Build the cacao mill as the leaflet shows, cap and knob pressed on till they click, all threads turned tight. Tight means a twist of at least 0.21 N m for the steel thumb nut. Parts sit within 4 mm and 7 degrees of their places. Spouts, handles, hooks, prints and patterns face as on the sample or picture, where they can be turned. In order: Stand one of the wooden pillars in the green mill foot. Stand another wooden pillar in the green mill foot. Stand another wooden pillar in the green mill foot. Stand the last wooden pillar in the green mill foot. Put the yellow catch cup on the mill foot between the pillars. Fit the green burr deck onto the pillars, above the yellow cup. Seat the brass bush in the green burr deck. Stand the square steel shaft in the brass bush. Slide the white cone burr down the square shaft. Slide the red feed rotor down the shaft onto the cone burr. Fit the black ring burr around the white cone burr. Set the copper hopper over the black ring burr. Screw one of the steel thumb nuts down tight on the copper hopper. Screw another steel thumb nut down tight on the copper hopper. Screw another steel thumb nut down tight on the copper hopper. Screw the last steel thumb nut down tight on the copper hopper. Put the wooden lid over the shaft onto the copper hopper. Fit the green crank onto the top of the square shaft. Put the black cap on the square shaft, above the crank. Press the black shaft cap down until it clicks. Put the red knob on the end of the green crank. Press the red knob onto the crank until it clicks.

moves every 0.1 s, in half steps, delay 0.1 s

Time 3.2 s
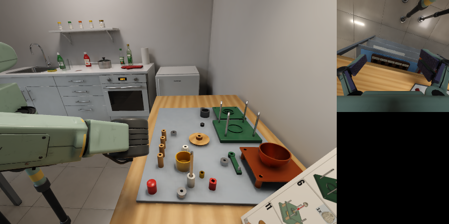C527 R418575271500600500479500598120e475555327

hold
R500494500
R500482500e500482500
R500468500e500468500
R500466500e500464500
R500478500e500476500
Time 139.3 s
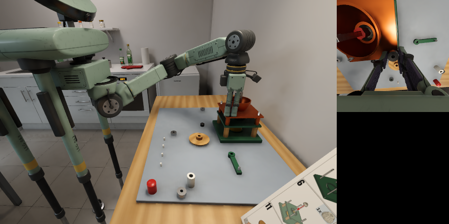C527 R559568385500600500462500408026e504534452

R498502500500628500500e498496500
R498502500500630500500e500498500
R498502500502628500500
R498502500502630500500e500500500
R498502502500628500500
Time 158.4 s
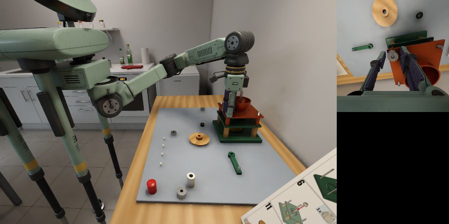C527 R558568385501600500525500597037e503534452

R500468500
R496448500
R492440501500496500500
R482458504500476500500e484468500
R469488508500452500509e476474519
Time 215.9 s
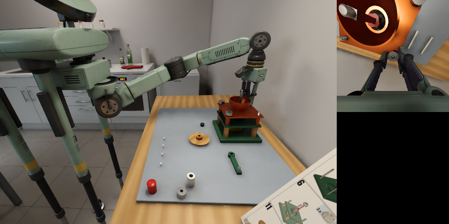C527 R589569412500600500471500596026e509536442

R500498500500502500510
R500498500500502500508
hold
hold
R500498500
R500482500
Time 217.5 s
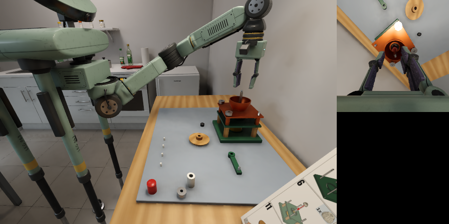C527 R568545389501600501414500551042e503521440

R426548420498418500500
R421556415498416502500
R421556415498418502500e502506504
R421556413498418502500e513518494
R421556415498418500500e521524487
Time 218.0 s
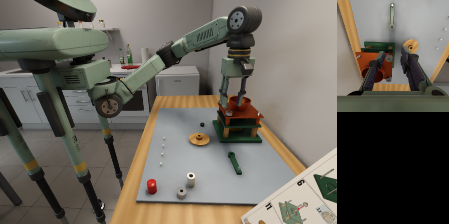C527 R550557370500600501401501488042e502521441

R421556415498418500500e520520480
R421556413498416500500e523520471
R424554417498418500500e530530462
R424552417498420500500e527522454
R421554413498418500500e528526446
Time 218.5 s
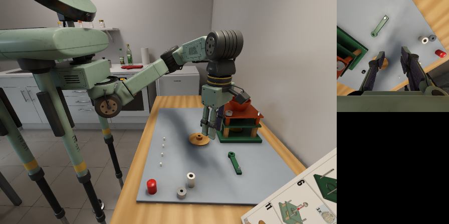C527 R530571349500600501433501426042e508527433

R423552415498418502500e523516441
R424554417498418502500e524526435
R428550422498422500500e520520431
R440542435500434500500e515518440
R454534449500446500500e514526450
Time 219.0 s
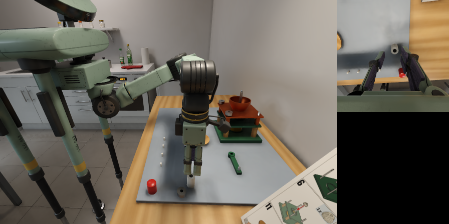C527 R510585326500600501501501400042e513531416

R472528471498468500500e513530472
R486524488
R496514497
hold
hold
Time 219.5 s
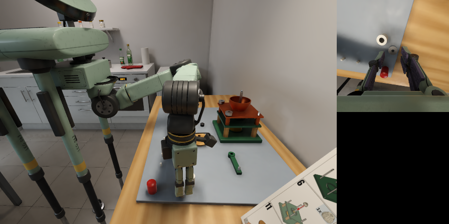C527 R506590322500600500515500401042e515535412

hold
hold
R502510500
R502520500
R502534502
R502538502
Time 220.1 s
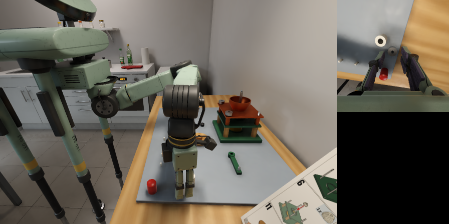C527 R506594322500600500515500401042e516537412

R500534502
R500522500
R500512500
R500504500
hold
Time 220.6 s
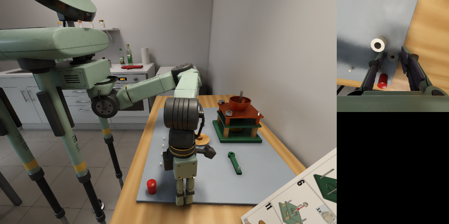C527 R506599323500600500515500401042e516539413

R500500500500500500476
hold
hold
hold
hold
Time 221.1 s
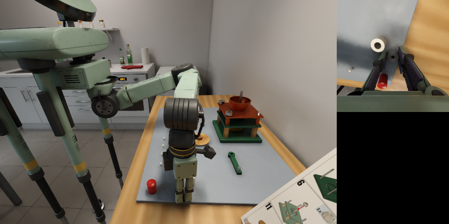C527 R506599323500600500515500401027e516539413

hold
hold
hold
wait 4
R502484502
R507468505500498500500
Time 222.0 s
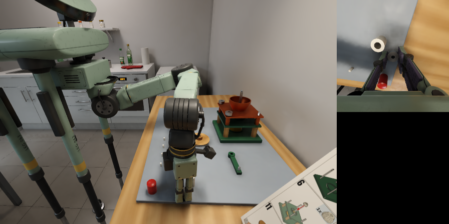C527 R506599323500600500515500401026e516539413

R520456516500486500500
R538456528500472500500
R564456549500454500500
R591454568502438500500
R625452588507430493500
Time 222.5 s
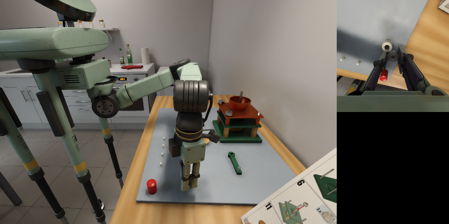C527 R513588327497600497538498407027e514534422

R611456583506430497500e480474549
R598458575504428498500
R600458577502428498500
R600458577502430498500
R600458575500430500500
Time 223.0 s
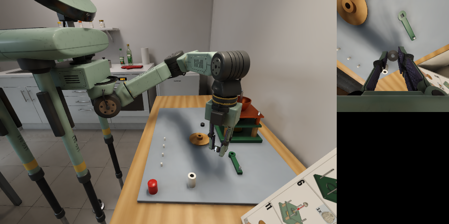C527 R544576351499600500588500453026e509528433

R599458573500428500500
R597460573502430498500
R600458577502430498500
R600458575502430498500
R591464568500432498500
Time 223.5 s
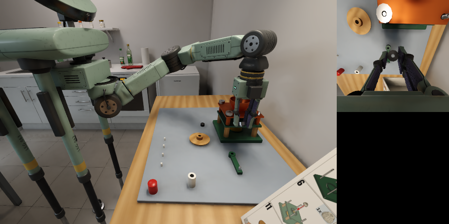C527 R570565370499600499599501514026e507524432

R582470561502436498500
R571480554502444498500
R560492543502456500500
R542510529500474498500
R522520514
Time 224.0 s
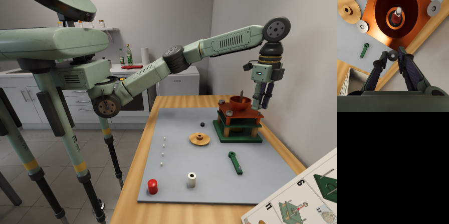C527 R586561383500600499583501555026e510525424

R509516505
hold
hold
hold
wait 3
R502502498511500507500
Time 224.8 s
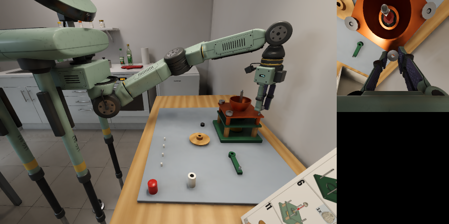C527 R588563384501600499583500555026e510526425

R504504498520500514500
R503508496522500515500
R502514500520500516500
R500508500520500514500e507528374
R500500496515500508500e500524385
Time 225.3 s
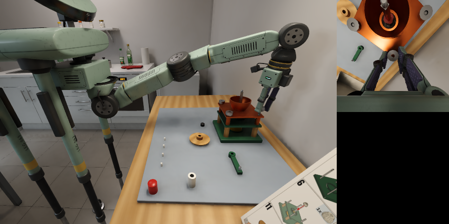C527 R588565384489598514583502555026e513532401

hold
R500496498
R500498502
hold
hold
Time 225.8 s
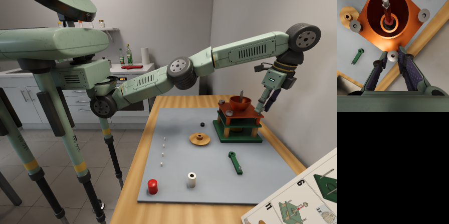C527 R588565383487597518583500555026e513533394

hold
hold
hold
R500502500
hold
hold
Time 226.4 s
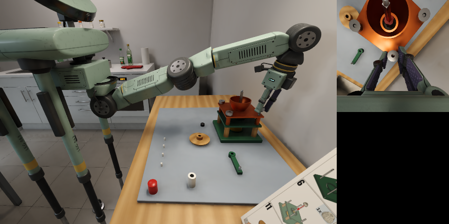C527 R588565383487597519583500555026e513533394

hold
R500502500
hold
hold
hold
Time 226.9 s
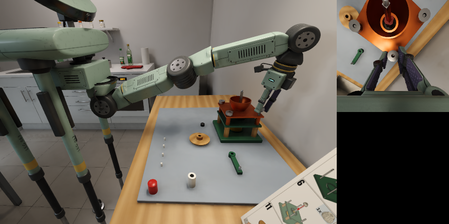C527 R588565383487597519583500555026e513532395

R502498498494500497500
R502494496485500492500
R499488492478500485500
R494482487474500483500e469434594
R486482471478508486500e470448566
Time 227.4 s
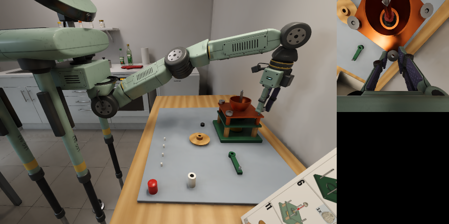C527 R588563381497600504584500555026e509521412

R481490458485516492500e482472536
R477502446494522497500e492490515
R475516447498522500500e503504508
R475546443500522500500e514524514
R477572446500522500500e519538522
